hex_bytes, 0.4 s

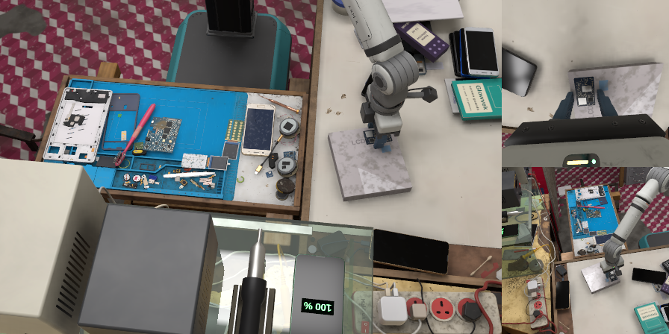R 251 1080 654, 1 100 0, 14 0 -99, 44. Camera 1115, -3 88 47, 100 3 0

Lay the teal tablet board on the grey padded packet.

7F4803783800800800990
